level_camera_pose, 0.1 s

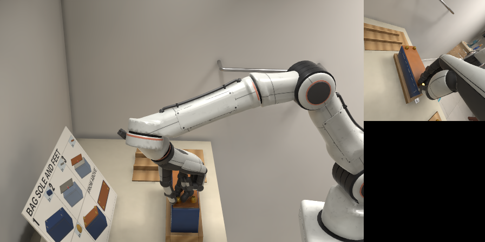R 13 722 967, -1 100 0, 74 0 68, 5, tips 21 53 177, 34 77 178, 9 83 178, -14 58 89, -30 57 81. Base. Camera 862, 2 45 89, 100 -4 0
R503681492499600500574500568005t500500500i500500500m500500500r500500500l500500500 B500500500

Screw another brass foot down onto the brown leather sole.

R504680491499600500535500594007t499499500i500501500m500501500l501500500
